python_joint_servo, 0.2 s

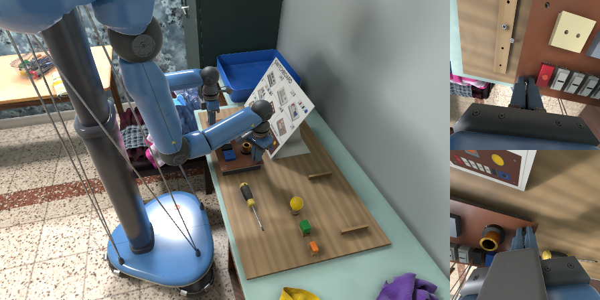R joints -14 1 102 0 -103 -13, 427 -127 868, 0 0 -100, 46 -89 0, 7. L joints -19 -18 120 0 -102 -158, 306 140 867, 0 0 -100, 5 -100 0, 8. Torso joints 753. Base. Camera 111 -872 1681, 18 70 -69, 97 -24 0
right.servo_j([-0.250, 0.012, 1.786, 0.001, -1.796, -0.228])
right.gripper.move(0.007)
left.servo_j([-0.325, -0.321, 2.097, -0.004, -1.778, -2.765])
left.gripper.move(0.008)
torso.move(0.753)
base.move(0.000, 0.000, 0.000)

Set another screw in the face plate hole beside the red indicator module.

right.servo_j([-0.250, 0.014, 1.775, -0.001, -1.788, 0.252])
right.gripper.move(0.005)
left.servo_j([-0.323, -0.319, 2.087, -0.004, -1.771, -2.767])
left.gripper.move(0.005)
